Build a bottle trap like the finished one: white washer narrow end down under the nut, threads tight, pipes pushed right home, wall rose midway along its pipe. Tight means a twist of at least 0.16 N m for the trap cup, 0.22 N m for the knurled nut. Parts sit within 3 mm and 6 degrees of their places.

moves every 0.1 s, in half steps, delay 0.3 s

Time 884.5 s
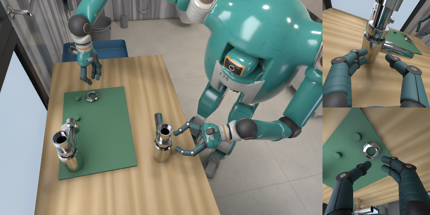C551 R439669417503600497528502596022t500480645i512519647m488519647e471582478 L529668348407536499486468594034t500527645i512476646m488475647e645679373

R500514500502496501500 Lt500486496i500511497m500511497
Lt500498500i500501500m500501500
Lt500493498i500506499m500507499
Lt500506503i500496502m500496502
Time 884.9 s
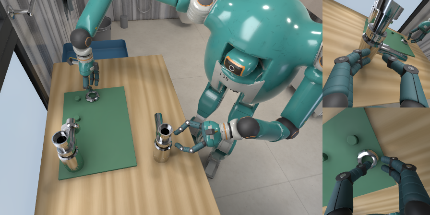C551 R438677418500600500516500599022t500480645i512519647m488519647e470584476 L528666349408538502486461591027t500523645i512479646m488479646e643679373

Lt500505502
Lm500496501
hold
hold
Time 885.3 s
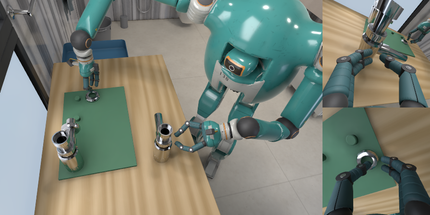C551 R437678418501600501515499599022t500480645i512519647m488519647e470585475 L528666349408538502486462591015t500516644i512484645m488484646e643679373

R502510497
R503520495
R502528497
R501526498
R501520498
